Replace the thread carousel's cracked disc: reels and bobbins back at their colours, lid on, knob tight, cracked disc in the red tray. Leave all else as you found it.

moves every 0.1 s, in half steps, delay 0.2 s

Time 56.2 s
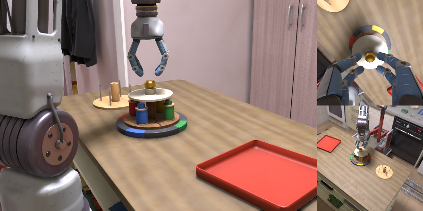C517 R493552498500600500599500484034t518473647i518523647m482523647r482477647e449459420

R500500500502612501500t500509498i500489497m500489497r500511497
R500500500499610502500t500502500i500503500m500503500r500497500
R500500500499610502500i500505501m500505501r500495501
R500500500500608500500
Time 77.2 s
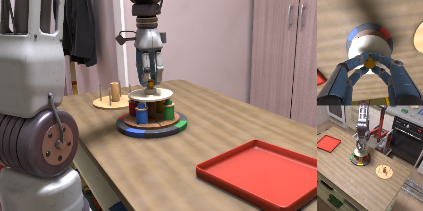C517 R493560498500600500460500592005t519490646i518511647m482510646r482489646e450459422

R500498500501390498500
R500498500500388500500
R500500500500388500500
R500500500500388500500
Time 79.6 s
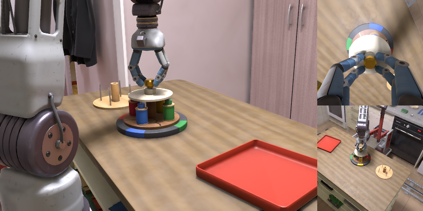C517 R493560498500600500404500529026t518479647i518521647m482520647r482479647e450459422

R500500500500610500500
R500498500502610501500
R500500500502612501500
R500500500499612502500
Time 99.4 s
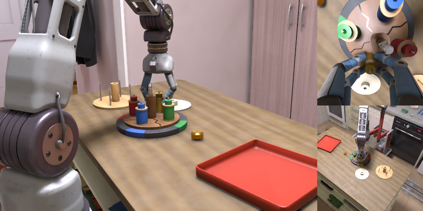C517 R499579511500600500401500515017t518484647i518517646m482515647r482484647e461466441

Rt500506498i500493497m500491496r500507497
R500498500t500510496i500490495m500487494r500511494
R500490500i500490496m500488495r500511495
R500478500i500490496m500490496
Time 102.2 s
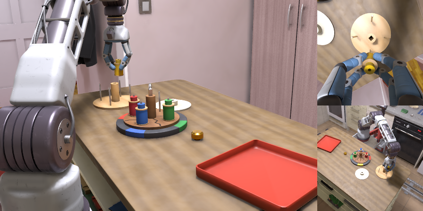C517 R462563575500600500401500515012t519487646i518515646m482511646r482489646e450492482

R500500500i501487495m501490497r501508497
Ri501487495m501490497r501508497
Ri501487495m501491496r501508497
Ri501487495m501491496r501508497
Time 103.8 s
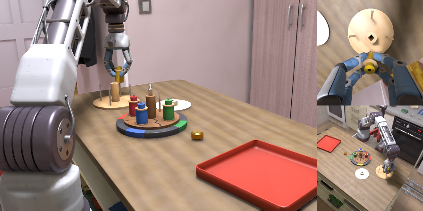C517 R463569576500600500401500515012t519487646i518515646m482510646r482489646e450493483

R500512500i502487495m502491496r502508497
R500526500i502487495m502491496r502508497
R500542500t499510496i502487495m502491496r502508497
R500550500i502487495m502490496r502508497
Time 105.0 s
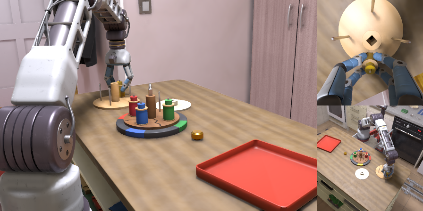C517 R462584576500600500401500515014t519486646i518516646m482512647r482489646e451496485

R500500500500500500500t500499500i500501500r500498500
Rt499495500i500505500m500505500r500494500
Rt499492500i500508500m500511500r500489500
Rt499493500i500507500r500489500
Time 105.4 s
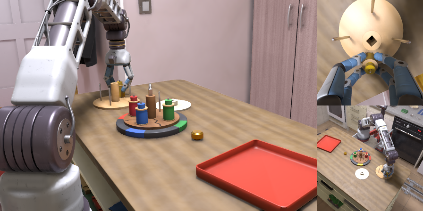C517 R463584575500600500401500515017t519484646i518517646m482513646r482487646e451496485

Rt500498500i500503500m500505500r500495500
Ri500499501r500499501
R500498500
R500490500i500498500
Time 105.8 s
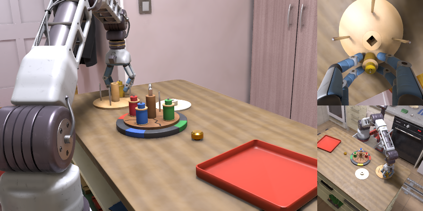C517 R463584575500600500401500515031t518477646i518524646m482523646r482477646e451496485

R500476500r500501500
R500450500i500499500
R501428498
R502412489
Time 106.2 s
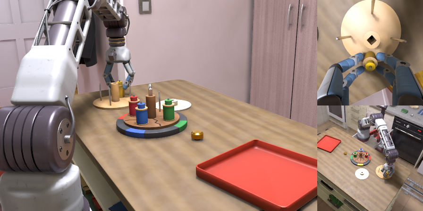C517 R463580576500600500401500515029t519478646i518522646m482522646r482478647e450495485

R507408474
R515414448
R522434425
R525454408
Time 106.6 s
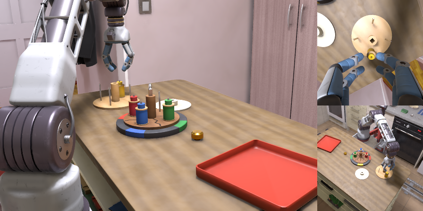C517 R464561572500600500401500515029t519478646i518522647m482522646r482478647e450490480

R526472399
R528484395
R528492395
R531498395
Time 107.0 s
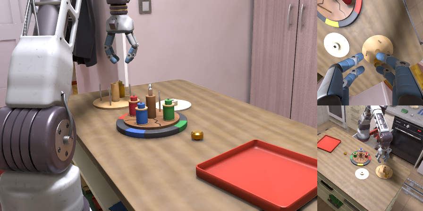C517 R469552551500600500401500515029t519478646i518522647m482522646r482478647e451475462

R529500394
R529500394
R528500395
R530500396
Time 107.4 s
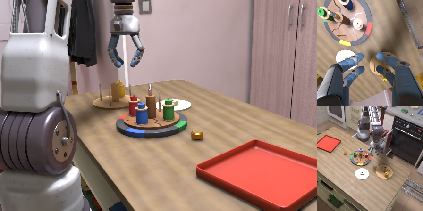C517 R475552528500600500401500515029t519478646i518522647m482522646r482478647e450465442

R531500395
R529500394
R527502397
R524512409
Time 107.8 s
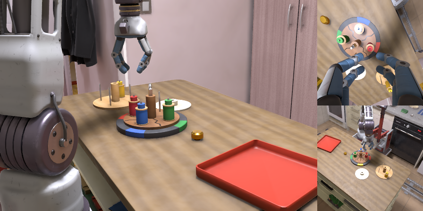C517 R482552505500600500401500515029t519478646i518522647m482522646r482478647e448459424

R520522428
R514526457
R507524481
R501514494
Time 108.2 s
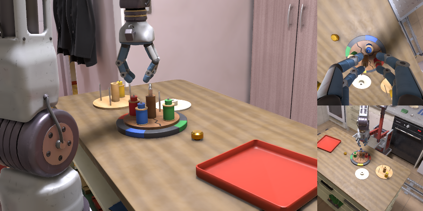C517 R486555487500600500401499515029t519478646i518522647m482522646r482478647e444457410

hold
R499500502
hold
R500502500
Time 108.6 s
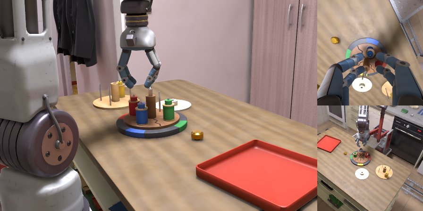C517 R487557485500600500401500515029t519478646i518522647m482522646r482478647e443457410

R500508500
R499516502
R499532502
R500546500
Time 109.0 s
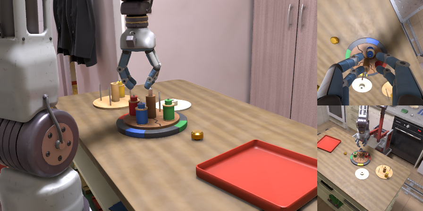C517 R487558485500600500401500515029t519478646i518522647m482522646r482478647e444457410

R500554500
R500556500
R500554500
R500550500t500501500i500498500m500499500r500502500
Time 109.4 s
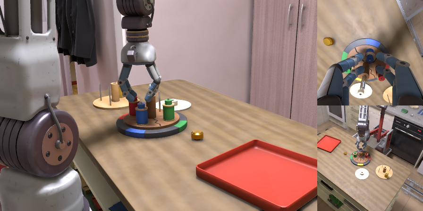C517 R486569485500600500401500515029t519478646i518522647m482522646r482478647e446458414

R500538500t500504500i500495500m500496500r500505500
R502522501i500495500r500505500
R500510500t500504500i500495500m500496500r500505500
Rt500504500i500495500m500496500r500505500
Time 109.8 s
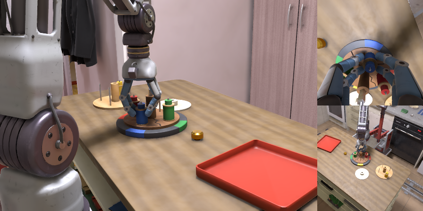C517 R486578485500600500401500515023t519480646i518519647m482520646r482481647e449459420

Rt500504500i500495500m500496500r500505500
Rt500504500i500494500m500496500r500505500
Rt500499500i500500499m500496500r500500499
Ri500500499m500499500r500499499
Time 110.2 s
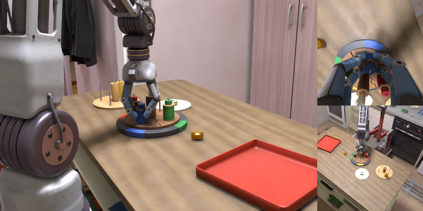C517 R486579485500600500401500515015t519484646i518515647m482516646r482485647e449459420

R500498500t500504499i500493498m500496499r500507498
R500488500t500509498i500487496m500492497r500513496
R500476500t500507498m500491496r500512496
R500456500m500491496
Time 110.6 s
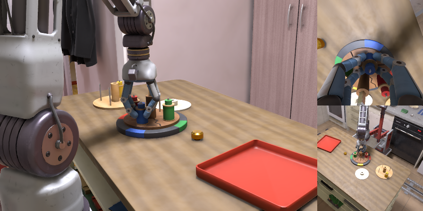C517 R486579485500600500401500515013t519485646i518514647m482514647r482486647e449459420

R500438500
R500428500m500492497
R499430502
R491440515
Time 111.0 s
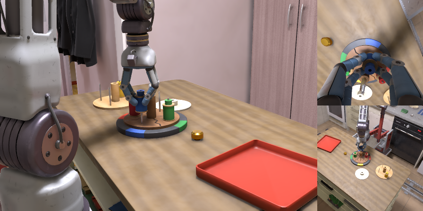C517 R486568485500600500401500515011t519486646i518513647m482513646r482487646e446458415

R482454534
R471472560
R461486581
R453494593
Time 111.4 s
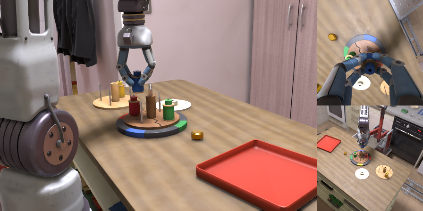C517 R484556491500600500401500515011t519486646i518513647m482513646r482487646e444457412

R451498597
R452500599t499507497i500488495m500491497r500511496
R452502599t499506497m500492497r500510496
R451500597t500507497i500487494m500491496r500512495
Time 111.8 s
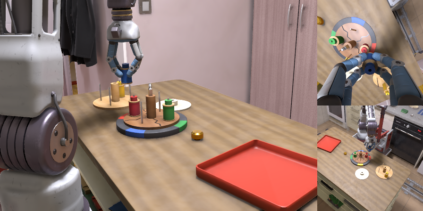C517 R475555508500600499401500515011t519486646i518513647m482513646r482487646e447459424

R451502597t500506498i500488495m500492497r500510496
R451508597t500507498i500487495m500491497r500512496
R454516592t499508497i500486494m500490496r500513495
R463532573m500489496r500514494
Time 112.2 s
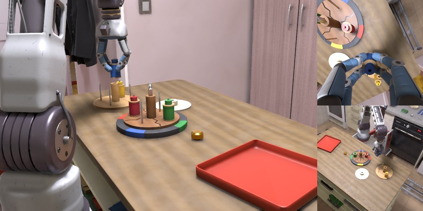C517 R463555532500600499401500515011t519486646i518513646m482513646r482487646e447464441

R475544553
R488540528
R494528510t500507497i500488495m500491497r500511496
R499514502t500505498i500490496m500493498r500509497
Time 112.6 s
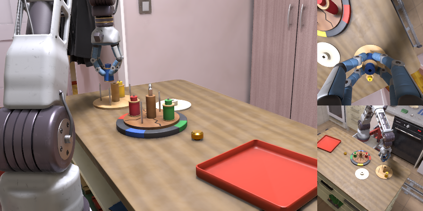C517 R457563547500600499401500515011t519486646i518513646m482513646r482488646e446471456

hold
hold
Rr500510496
R500502500
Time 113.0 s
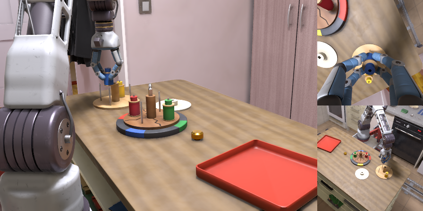C517 R456565547500600500401500515011t519486646i518513646m482513646r482487647e446472458

R500508500
R500516500
R500518500
R500516500
R500510500
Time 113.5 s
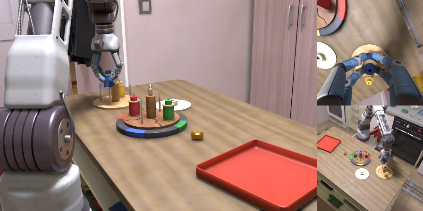C517 R456568547500600500401500515011t519486646i518513646m482513646r482487647e446473459

hold
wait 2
R500508500
R500520500
R500536500
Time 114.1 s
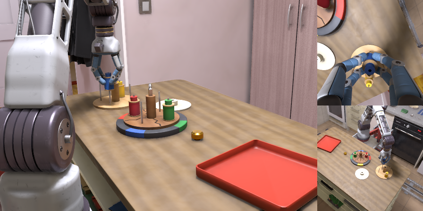C517 R456569547500600500401500515011t519486646i518513646m482513646r482487647e446473460

R500546500
R500550500
R500546500
R500532500
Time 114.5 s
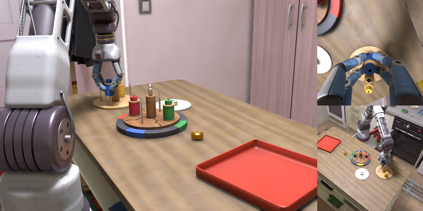C517 R456576547500600500401500515011t519486646i518513646m482513646r482487647e446474462

R500518500t499504498i500492497m500495498r500508497
R500510500t500501499i500497499m500498499r500503499
Rt500499500i500501500m500501500r500499500
hold
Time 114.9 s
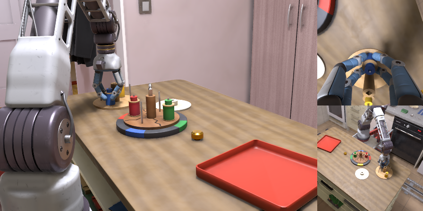C517 R456584547500600500401500515011t519486646i518513647m482513646r482487647e447476464

Rt500499500i500501500m500501500r500499500
Rt500499500m500501500r500499500
Rt500497500i500503500m500503500r500497500
Rt500493500i500508499m500507500r500492499
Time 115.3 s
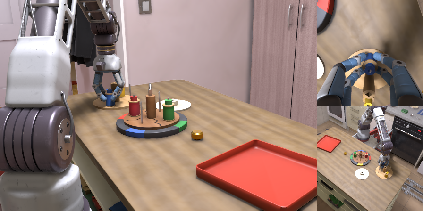C517 R456584547500600500401500515015t519484646i518515647m482515646r482485647e447476465

Rt500494500i500508499r500492499
Rt500497500i500505500m500504500r500495500
Rr500499500
hold
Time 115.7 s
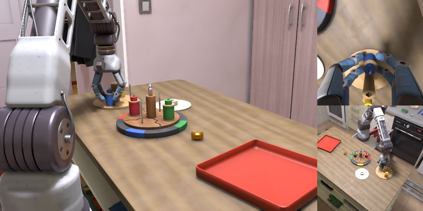C517 R456584547500600500401500515028t519478646i518522646m482521646r482478646e447476465

R500494500i500499500r500501500
R500484500
R500466500
R500446500
R500424500
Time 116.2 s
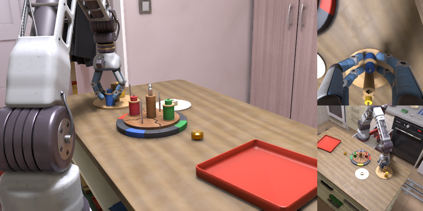C517 R456582547500600500401500515029t519478646i518522646m482522646r482478646e447476464

R500410500500498500500
R515412483500490500500
R538424455500482500500
R560440436500476500500
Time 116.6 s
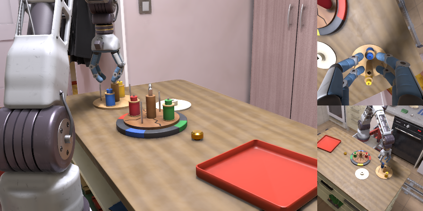C517 R457565547500600500401500513029t519478646i518522646m482522646r482478646e446473459

R568458426500472500500
R570474423498468499500
R571484421498466499500
R571494421498466499500
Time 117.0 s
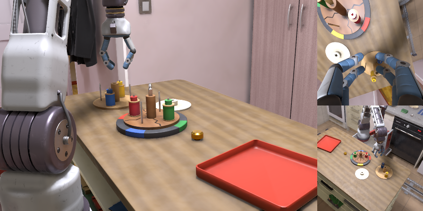C517 R469553533500600501400500494029t519478646i518522646m482522646r482478646e449466445

R570498423498468499500
R570500423499468497500
R571500424501466498500
R570500423500466500500
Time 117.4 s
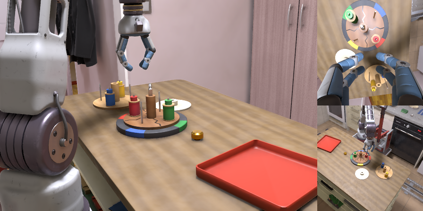C517 R484552516500600500405500470029t519478646i518522646m482522646r482478646e451462433

R570502423498468499500
R563508430499470497500
R552520445499476497500
R535526461498484499500
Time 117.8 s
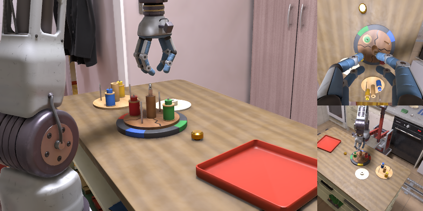C517 R499552499500600500415500447029t519478646i518522646m482522646r482478646e452459423

R519526481498492499500
R507518492498496499500
hold
hold
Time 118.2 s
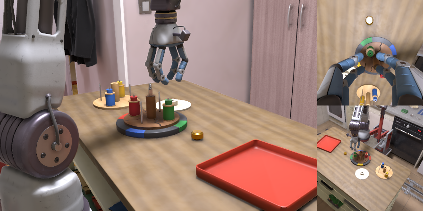C517 R506557492500600500421500439029t519478646i518522646m482522646r482478646e453459421

hold
R499508502
R496518502
R497532501
R500544500
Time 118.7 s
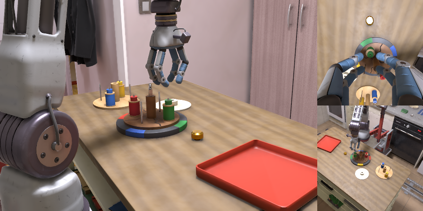C517 R506559492500600500421500438029t519478646i518522646m482522646r482478646e453459422

R502554501
R500556500
R500554500
R500550500t499501500i500499500m500499500r500501500
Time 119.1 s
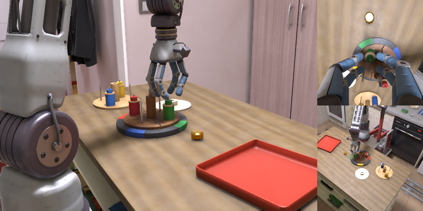C517 R506569492500600500421500438029t519478646i518522646m482522646r482478646e456460425

R500538500t499504500i500495500m500495500r500504500
R500522500t500504500
R500510500t500504500i500495500m500495500r500504500
Rt500504500i500495500m500495500r500504500
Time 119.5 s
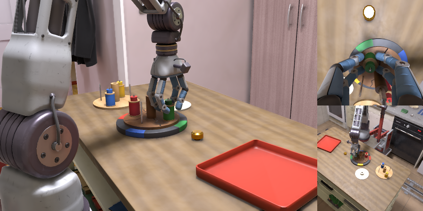C517 R506578492500600500421500438024t518480646i518520646m482519646r482480646e459462429

Rt500504500i500495500m500495500r500504500
Rt500504500i500495500m500495500r500504500
Rt500499500i500500499m500501500r500505500
Rt500503499i500496498m500496498r500503499
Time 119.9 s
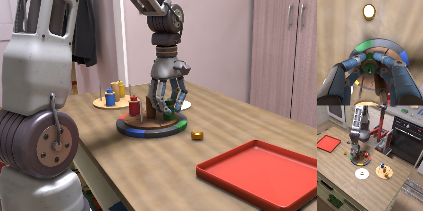C517 R506579492500600500421500438015t518484647i518515647m482515647r482484646e459462430

R500498500t500507497i500491496m500490496r500508497
R500490500t500510496i500486495m500485494r500512495
R500478500
R500458500m500488495
